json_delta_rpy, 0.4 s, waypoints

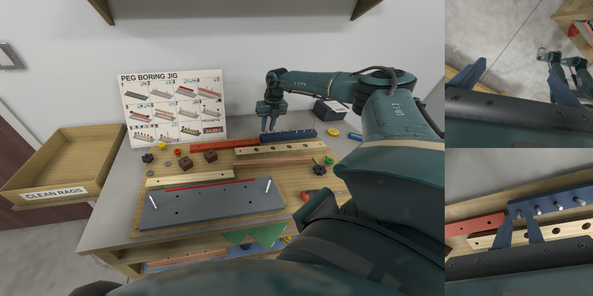R 468 -552 78, -1 -1 -100, -45 -89 1, 24. L 271 514 289, 0 0 -100, 0 -100 0, 110. Base. Head -36 42. Camera 97 -49 501, 60 -44 -67, -59 -81 0

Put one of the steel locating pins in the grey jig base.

{"right": {"position": {"x": 0.6, "y": 0.1, "z": -19.2}, "rotation": {"roll": 0.0, "pitch": -0.1, "yaw": 0.0}}, "left": {"position": {"x": -0.3, "y": 0.0, "z": 0.1}}, "base": {"forward": -0.2, "left": -0.1, "turn_left": 0.0}}
